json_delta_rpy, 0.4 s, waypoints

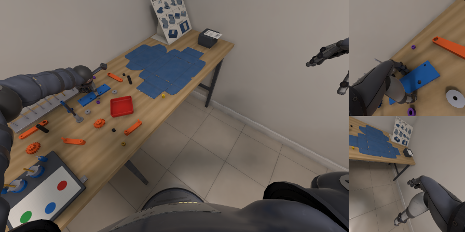R 378 -479 1128, 0 0 -100, 100 0 0, 96, tips 15 -12 123, 21 106 124, 4 106 125, -13 107 122, -28 104 102. L 724 359 814, 0 0 -100, -74 -67 0, 67, tips 15 -5 125, 24 -88 126, 6 -88 125, -10 -40 67, -21 -39 60. Base. Camera 120 -10 1396, 56 -8 -83, -14 -99 0

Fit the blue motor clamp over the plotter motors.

{"right": {"position": {"x": 0.6, "y": 0.3, "z": 0.0}, "thumb": {"thumb_x": 0.0, "thumb_y": 0.1, "thumb_z": 0.0}}, "left": {"position": {"x": 0.1, "y": -0.1, "z": -0.1}, "rotation": {"roll": -0.1, "pitch": 0.1, "yaw": 0.0}, "grip": 0.61, "thumb": {"thumb_x": 0.0, "thumb_y": -5.0, "thumb_z": 0.0}, "index": {"index_x": 0.0, "index_y": 4.3, "index_z": 0.0}, "middle": {"middle_x": 0.4, "middle_y": 5.3, "middle_z": 0.3}, "ring": {"ring_x": 0.0, "ring_y": -0.1, "ring_z": 0.1}, "little": {"little_x": 0.4, "little_y": -0.7, "little_z": -0.4}}}
